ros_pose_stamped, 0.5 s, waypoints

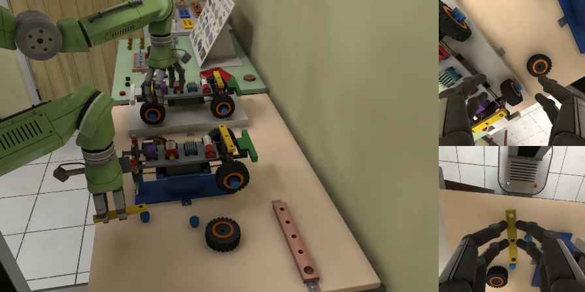R 301 -79 97, 0 0 -100, -12 99 0, 11, tips 19 -14 146, 18 14 146, -18 15 146, -18 -13 146. L 442 339 160, 0 0 -100, -62 -79 0, 88, tips 18 52 147, 18 -52 147, -18 -52 147, -18 52 147. Base. Camera 431 -670 670, 14 80 -58, 99 -17 0
right_pose: {position: {x: 0.3008, y: -0.0788, z: 0.0966}, orientation: {x: -0.059, y: 0.998, z: 0.000, w: 0.002}}
right_gripper: {position: 0.0112}
right_thumb: {thumb_x: 0.0187, thumb_y: -0.0136, thumb_z: 0.1460}
right_index: {index_x: 0.0184, index_y: 0.0135, index_z: 0.1460}
right_middle: {middle_x: -0.0184, middle_y: 0.0146, middle_z: 0.1458}
right_ring: {ring_x: -0.0184, ring_y: -0.0125, ring_z: 0.1461}
left_pose: {position: {x: 0.4416, y: 0.3392, z: 0.1600}, orientation: {x: -0.945, y: 0.327, z: 0.002, w: 0.000}}
left_gripper: {position: 0.0880}
left_thumb: {thumb_x: 0.0185, thumb_y: 0.0520, thumb_z: 0.1466}
left_index: {index_x: 0.0184, index_y: -0.0521, index_z: 0.1467}
left_middle: {middle_x: -0.0184, middle_y: -0.0521, middle_z: 0.1470}
left_ring: {ring_x: -0.0184, ring_y: 0.0517, ring_z: 0.1469}
base: {forward: 0.0000, left: 0.0000, turn_left: 0.000}

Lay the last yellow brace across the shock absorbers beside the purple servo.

right_pose: {position: {x: 0.3077, y: -0.0394, z: 0.1666}, orientation: {x: 0.307, y: 0.952, z: -0.001, w: 0.000}}
right_gripper: {position: 0.0000}
right_thumb: {thumb_x: 0.0187, thumb_y: -0.0017, thumb_z: 0.1409}
right_index: {index_x: 0.0184, index_y: -0.0042, index_z: 0.1382}
right_middle: {middle_x: -0.0184, middle_y: -0.0028, middle_z: 0.1382}
right_ring: {ring_x: -0.0184, ring_y: 0.0061, ring_z: 0.1375}
left_pose: {position: {x: 0.4418, y: 0.3403, z: 0.1605}, orientation: {x: -0.945, y: 0.327, z: 0.002, w: 0.000}}
left_gripper: {position: 0.0886}
left_thumb: {thumb_x: 0.0185, thumb_y: 0.0525, thumb_z: 0.1465}
left_index: {index_x: 0.0184, index_y: -0.0524, index_z: 0.1467}
left_middle: {middle_x: -0.0184, middle_y: -0.0524, middle_z: 0.1470}
left_ring: {ring_x: -0.0184, ring_y: 0.0525, ring_z: 0.1467}
base: {forward: -0.0003, left: 0.0001, turn_left: 0.000}
